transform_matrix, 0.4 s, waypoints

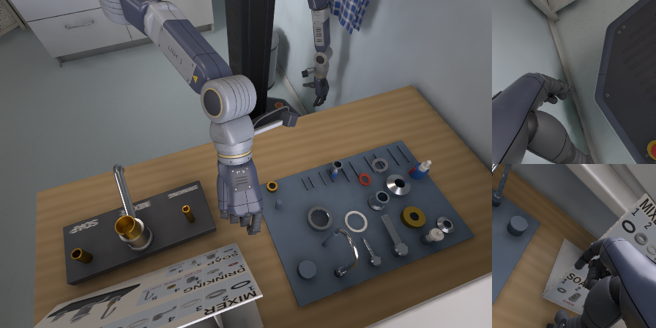R 574 -500 965, -4 -7 -100, 94 -35 -1, 41, tips 15 9 119, 15 85 120, 6 43 74, -10 40 66, -21 39 59. L 82 239 436, -49 0 -87, -87 0 49, 96, tips 15 12 123, 21 -106 124, 4 -106 125, -13 -107 122, -28 -104 102. Base. Camera 745 -612 1505, -42 28 -86, 57 82 0
right matrix: 0.348 0.937 -0.043 0.574 0.934 -0.350 -0.073 -0.500 -0.084 -0.015 -0.996 0.965; gripper: 0.041; thumb: 0.015 0.009 0.119; index: 0.015 0.085 0.120; middle: 0.006 0.043 0.074; ring: -0.010 0.040 0.066; little: -0.021 0.039 0.059
left matrix: -0.001 -0.873 -0.487 0.082 -1.000 0.000 0.002 0.239 -0.002 0.487 -0.873 0.436; gripper: 0.096; thumb: 0.015 0.012 0.123; index: 0.021 -0.106 0.124; middle: 0.004 -0.106 0.125; ring: -0.013 -0.107 0.122; little: -0.028 -0.104 0.102
base: 0.000 0.000 0.000

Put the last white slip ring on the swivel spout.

right matrix: 0.173 0.985 -0.013 0.647 0.984 -0.173 -0.037 -0.371 -0.038 -0.006 -0.999 0.971; gripper: 0.042; thumb: 0.015 0.008 0.119; index: 0.015 0.086 0.120
left matrix: -0.001 -0.873 -0.488 0.082 -1.000 0.000 0.001 0.239 -0.001 0.488 -0.873 0.436
